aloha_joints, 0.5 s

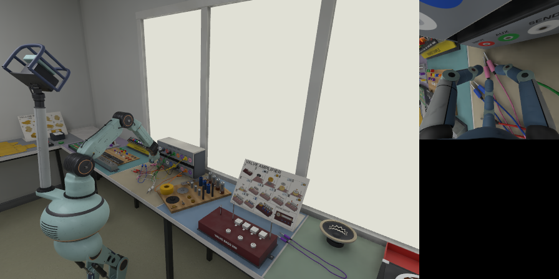R joints 11 46 91 -90 -26 -119, 674 -24 64, 60 31 -73, -65 -34 -68, 26, tips 0 -21 147, 18 10 147, -18 11 147. Torso joints 284. Base. Camera -872 -1080 857, 89 33 -31, 35 -94 2
[0.186, 0.800, 1.586, -1.562, -0.452, -2.083, 0.18, 0.000, -0.021, 0.147, 0.018, 0.010, 0.147, -0.018, 0.011, 0.147, 0.284, 0.000, 0.000, 0.000]

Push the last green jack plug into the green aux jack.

[0.200, 0.884, 1.529, -1.500, -0.449, -2.143, 0.18, 0.000, -0.022, 0.147, 0.019, 0.011, 0.147, -0.018, 0.011, 0.147, 0.284, 0.000, 0.000, 0.000]
